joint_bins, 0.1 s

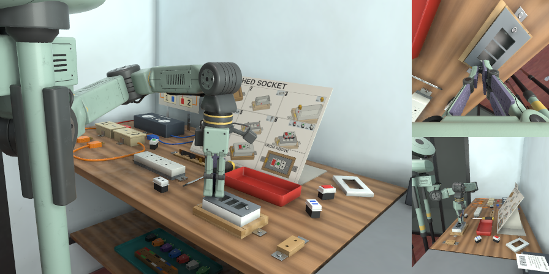R joints -10 97 75 130 75 97 -46, 428 -292 60, 0 0 -100, -96 -26 0, 8. Torso joints 584. Base. Camera -281 -521 384, 91 33 -27, 35 -94 4

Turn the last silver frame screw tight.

128 125 127 127 130 131 174 11 128 128 128 128
